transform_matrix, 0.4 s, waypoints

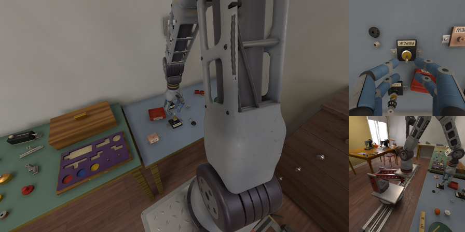R 743 -103 94, 0 0 -100, 1 100 0, 30, tips 18 -23 147, 18 23 147, -18 23 146, -18 -23 147. Base. Head -31 45. Camera 306 149 549, 61 -36 -71, -51 -86 0
matrix: -1.000 0.012 0.005 0.743 0.012 1.000 0.001 -0.103 -0.005 0.002 -1.000 0.094; gripper: 0.030; thumb: 0.018 -0.023 0.147; index: 0.018 0.023 0.147; middle: -0.018 0.023 0.146; ring: -0.018 -0.023 0.147
base: 0.000 0.000 0.000
head: -0.534 0.786

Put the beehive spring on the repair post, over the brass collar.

matrix: -1.000 0.012 0.003 0.739 0.012 1.000 0.002 -0.118 -0.003 0.002 -1.000 0.123; middle: -0.018 0.023 0.147; ring: -0.018 -0.022 0.146
head: -0.535 0.784
